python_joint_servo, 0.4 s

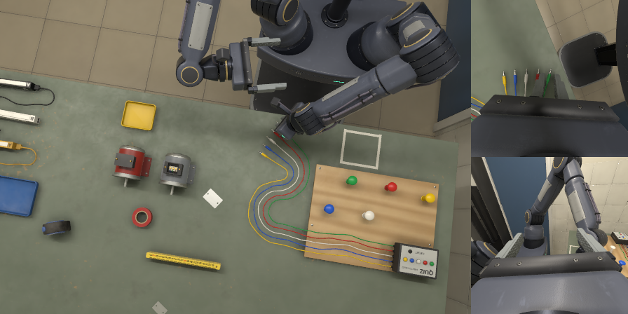R joints 26 9 5 113 47 107 47, 290 -159 1151, -30 95 -7, 95 30 5, 110. L joints -34 49 3 101 -2 39 102, 364 -103 871, -13 -27 -95, -89 45 0, 18. Torso joints 495. Base. Camera 674 -182 2056, -14 -4 -99, -21 98 -1
right.servo_j([0.459, 0.152, 0.090, 1.967, 0.818, 1.874, 0.822])
right.gripper.move(0.110)
left.servo_j([-0.591, 0.854, 0.052, 1.761, -0.037, 0.681, 1.784])
left.gripper.move(0.018)
torso.move(0.495)
base.move(0.000, 0.000, 0.000)

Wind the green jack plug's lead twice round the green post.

left.servo_j([-0.575, 0.915, 0.044, 1.775, -0.040, 0.606, 1.764])
